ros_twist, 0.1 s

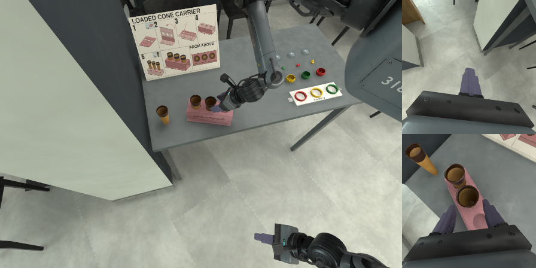R 43 -446 115, 14 -59 -80, -97 -23 0, 62. L 361 -8 107, 28 -50 -82, -87 -50 0, 0. Base. Camera 454 -177 833, -32 -28 -91, -65 76 -1

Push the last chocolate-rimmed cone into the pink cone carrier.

right_twist: {linear: {x: 0.027, y: -0.077, z: 0.153}, angular: {x: 0.00, y: 0.05, z: 0.60}}
right_gripper: {position: 0.068}
left_twist: {linear: {x: 0.000, y: 0.000, z: 0.000}, angular: {x: 0.00, y: 0.00, z: 0.00}}
left_gripper: {position: 0.000}
cmd_vel: {linear: {x: 0.000, y: 0.000}, angular: {z: 0.00}}
